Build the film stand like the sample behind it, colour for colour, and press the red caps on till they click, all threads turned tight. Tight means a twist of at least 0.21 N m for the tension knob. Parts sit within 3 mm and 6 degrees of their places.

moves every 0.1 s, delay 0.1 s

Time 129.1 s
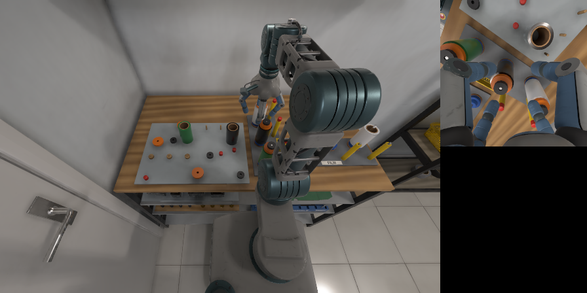C555 R535619376500600500517500599079t500451657i550500658m500549658r450500658e543546305 E502555

R461528502
R469530501500501501500
R478526501
R485520501
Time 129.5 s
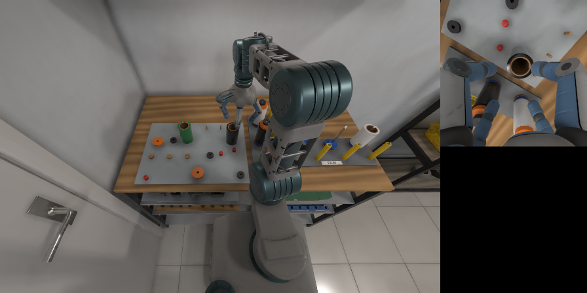C555 R520628377501600499519500598079t500451657i550500658m500549658r450500658e536546310 E502555

R492511501
hold
hold
hold
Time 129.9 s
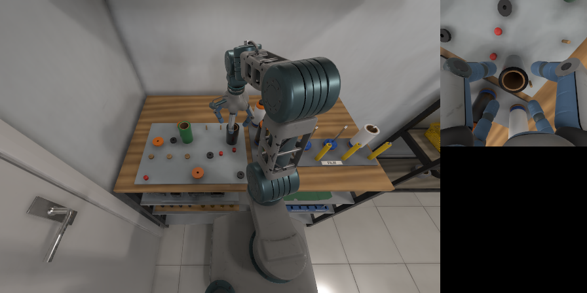C555 R514635377500600499519500598079t500451657i550500658m500549658r450500658e534547312 E502555

R501518500t500505500i495500500m500495500r505500500
R501536500
R501541500i495500500m500495500r505500500
R501534499t500504500i495500500m500495500r506500500
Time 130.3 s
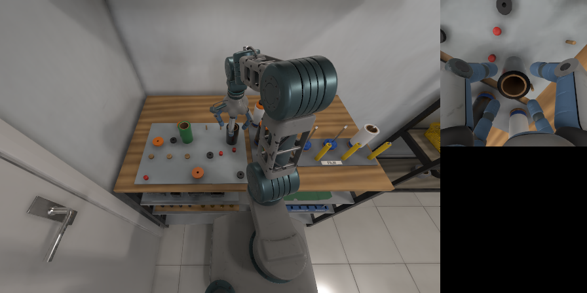C555 R514643377500600499519501598073t500454657i547500658m500547658r453500658e533547315 E502555

R501524499t500504501i495500500m500495500r506500500
R500516500t500504501i495500500m500495500r506500500
R500508500t500505500i495500500m500495500r506500500
R500503500t500506500i495500500m500495500r506500500
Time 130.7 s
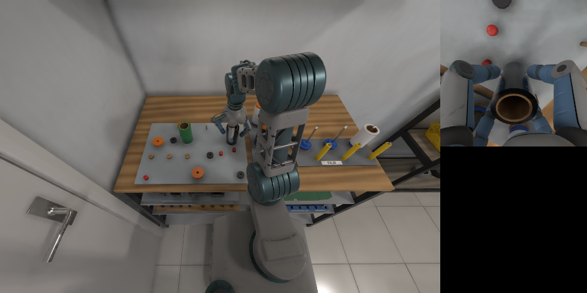C555 R514654377500600499519501598063t500459658i541500658m500541658r460500658e531549320 E502555

Rt500506500i495500500m500495500r506500500
Rt500506500i495500500m500495500r506500500
Rt500503499i497500499m500496499r504500499
Rt500507497i489500496m500489496r511500496
